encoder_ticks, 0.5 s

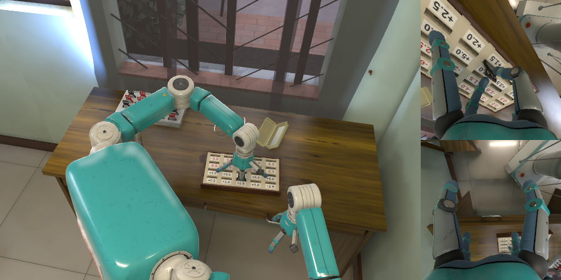R joints 75 71 -42 119 103 -108 -23, 397 -277 181, 0 0 -100, 0 100 0, 126, tips 0 -73 123, 72 0 123, 0 72 123, -72 0 123. L joints 96 34 -81 92 -85 83 -53, 466 56 64, 0 0 -100, -63 -78 0, 15, tips 0 14 123, 89 0 115, 0 -14 123, -90 0 114. Torso joints 304. Base. Camera -80 -592 1197, 35 56 -75, 85 -53 0
2897,2855,1573,3405,3215,825,1784,126,0,-73,123,72,0,123,0,72,123,-72,0,123,3137,2438,1130,3092,1079,2993,1448,15,0,14,123,89,0,115,0,-14,123,-90,0,114,304,0,0,2048

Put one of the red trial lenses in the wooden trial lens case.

2899,2855,1574,3405,3216,823,1785,126,0,-73,123,72,0,123,0,72,123,-72,0,123,3169,2512,1146,3154,1123,3016,1445,17,0,15,123,93,0,111,0,-15,123,-97,0,108,303,0,0,2048
